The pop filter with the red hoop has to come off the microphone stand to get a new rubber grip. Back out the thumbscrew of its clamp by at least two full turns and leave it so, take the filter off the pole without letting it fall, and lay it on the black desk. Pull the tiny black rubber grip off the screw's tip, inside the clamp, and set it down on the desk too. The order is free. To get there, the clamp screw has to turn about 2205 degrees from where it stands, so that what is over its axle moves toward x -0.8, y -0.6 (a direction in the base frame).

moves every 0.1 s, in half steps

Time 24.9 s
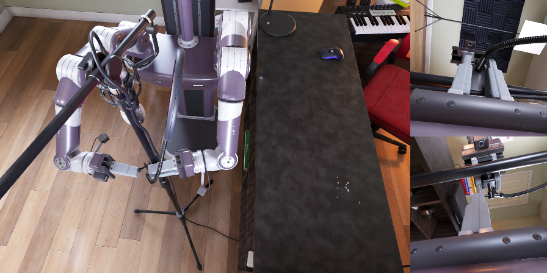C562 R444682316598499479499400499000e404637378 L454676315402500480500400499024e516628377

R520506473
R520496473
R516494484
hold
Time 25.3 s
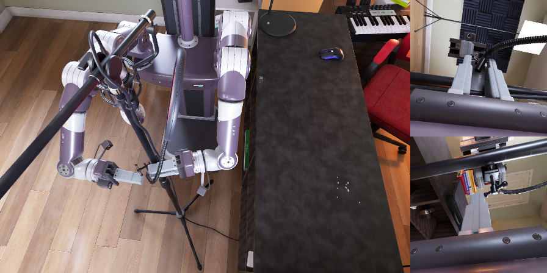C562 R448682311598499479499400499000e406641376 L454676315402500480500400500024e516628377

hold
hold
hold
R506484494
R510470487
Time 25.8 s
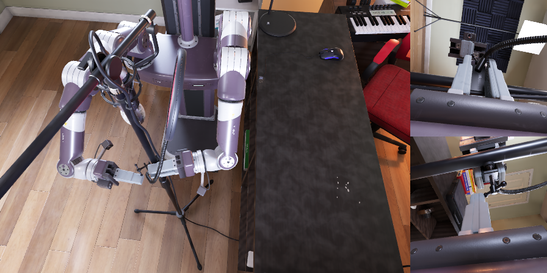C562 R448681310598499479499400499000e407640376 L454676315402500480500400500024e516628377

R508464491
R504464498
R500462504
R496464511
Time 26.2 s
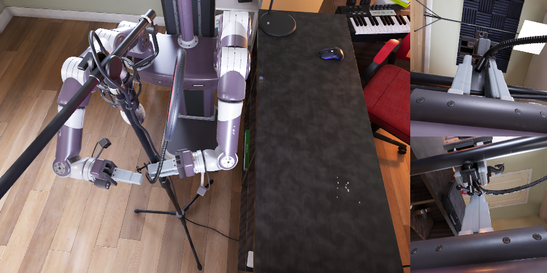C562 R449674309598499479499400499000e407636377 L454676315402500480500400500024e516628377

R489470519
R482476527
R479488532
R481502533
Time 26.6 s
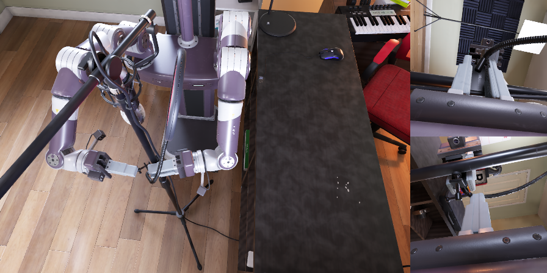C562 R445669313598499478499400499000e406630380 L454676315402500480500400500024e516628377

R486516529
R489526524
R495532516
R500532507
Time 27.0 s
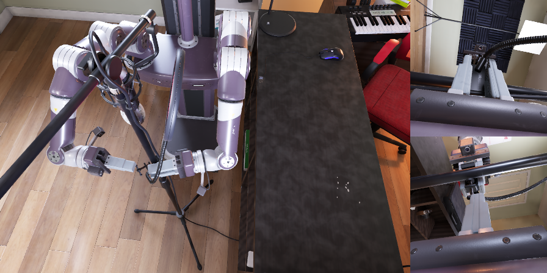C562 R443674318598499479499400499000e404631381 L454676315402500480500400499024e516628377

R503532499
R506534494
R511528485
R516520477
